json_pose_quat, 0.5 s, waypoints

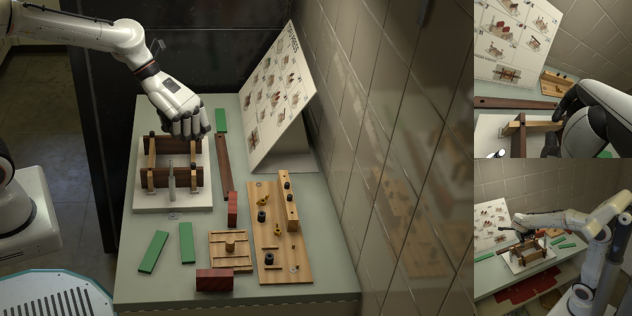R 542 -60 109, 2 -4 -100, 61 -79 4, 9, tips 24 45 155, 25 88 157, 9 62 105, -14 57 94, -30 55 84. Base. Camera 176 -1131 950, 34 70 -62, 91 -41 3
{"arm": {"position": [0.542, -0.060, 0.109], "rotation": [0.023, 0.947, 0.320, 0.001], "gripper": 0.009, "thumb": [0.024, 0.045, 0.155], "index": [0.025, 0.088, 0.157], "middle": [0.009, 0.062, 0.105], "ring": [-0.014, 0.057, 0.094], "little": [-0.030, 0.055, 0.084]}, "base": [0.000, 0.000, 0.000]}

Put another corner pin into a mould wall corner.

{"arm": {"position": [0.631, -0.159, 0.095], "rotation": [0.016, 0.806, 0.591, 0.012], "thumb": [0.024, 0.044, 0.155], "middle": [0.009, 0.062, 0.106]}}
